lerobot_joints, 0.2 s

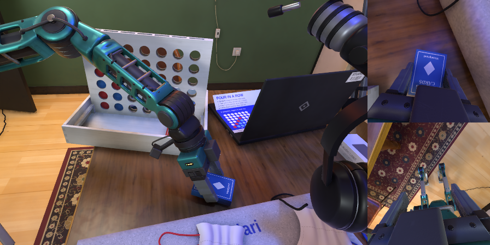R joints 117 13 -84 97 -62 98 -92, 347 15 205, 0 0 -100, 0 -100 0, 94. L joints -63 133 30 60 118 -39 20, 623 511 27, 47 15 -87, 31 -95 0, 65. Torso joints 18. Camera 750 167 454, -44 68 -58, 81 58 6
{"right_j1.pos": 116.8, "right_j2.pos": 13.0, "right_j3.pos": -83.7, "right_j4.pos": 97.2, "right_j5.pos": -62.4, "right_j6.pos": 98.1, "right_j7.pos": -92.2, "right_grip.pos": 100, "left_j1.pos": -63.0, "left_j2.pos": 133.0, "left_j3.pos": 29.6, "left_j4.pos": 60.1, "left_j5.pos": 117.6, "left_j6.pos": -39.2, "left_j7.pos": 19.8, "left_grip.pos": 69, "t1.pos": 17.6}

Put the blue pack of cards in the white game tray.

{"right_j1.pos": 116.8, "right_j2.pos": 13.0, "right_j3.pos": -83.7, "right_j4.pos": 97.3, "right_j5.pos": -62.4, "right_j6.pos": 98.1, "right_j7.pos": -92.2, "right_grip.pos": 100, "left_j1.pos": -59.6, "left_j2.pos": 132.8, "left_j3.pos": 30.0, "left_j4.pos": 60.1, "left_j5.pos": 117.6, "left_j6.pos": -42.8, "left_j7.pos": 19.1, "left_grip.pos": 59, "t1.pos": 17.7}
